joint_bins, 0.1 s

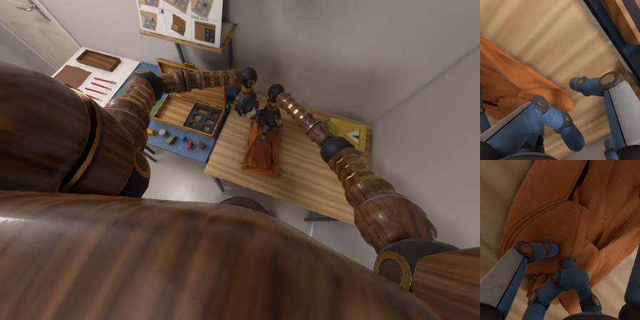R joints 7 48 -71 58 50 -85 -43, 693 39 23, -10 1 -99, 0 100 1, 18, tips 0 -18 180, 140 0 161, 0 20 178, 26 0 113. L joints 41 65 -102 90 64 -79 -36, 681 176 109, 0 0 -100, -1 100 0, 50, tips 0 35 179, -26 0 114, 0 -35 179, -140 0 160. Torso joints 492. Base. Head 18 69. Camera 92 20 930, 34 11 -93, 31 -95 0

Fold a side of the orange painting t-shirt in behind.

128 128 128 128 128 128 128 6 128 133 126 128 128 128 128 127 128 128 128 128 128 128 128 128 128 128 128 65 128 128 128 128 128 128 128 128 128 128 128 128 128 128 128 128 128 128
